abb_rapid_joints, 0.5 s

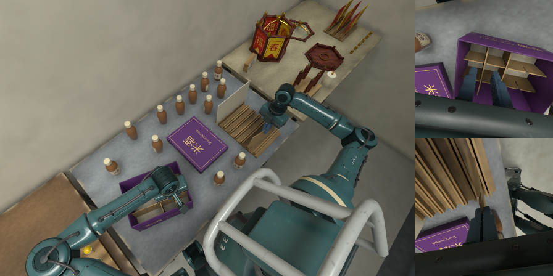R joints 50 76 -48 104 95 -96 -70, 388 -380 161, -10 21 -97, -99 -11 8, 2. L joints 98 39 -96 125 93 -83 76, 348 101 188, 2 -5 -100, 17 98 -4, 25. Torso joints 369. Base. Camera 130 135 1008, 38 -29 -88, -54 -84 4
T_ROB_R: MoveAbsJ [50.3,75.8,-47.5,103.7,95.4,-95.9,-70.5], vmax, fine, tool0;
T_ROB_R: g_MoveTo 1.7;
T_ROB_L: MoveAbsJ [97.9,38.9,-96.0,125.4,93.2,-82.7,76.3], vmax, fine, tool0;
T_ROB_L: g_MoveTo 24.6;
Set_torso [369.2];
Set_base [0.0,0.0,0.0];

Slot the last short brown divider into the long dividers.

T_ROB_R: MoveAbsJ [54.6,67.1,-43.5,97.2,111.8,-100.8,-55.4], vmax, fine, tool0;
T_ROB_R: g_MoveTo 0.0;
T_ROB_L: MoveAbsJ [93.7,50.7,-89.3,129.1,92.8,-69.4,62.8], vmax, fine, tool0;
T_ROB_L: g_MoveTo 39.7;
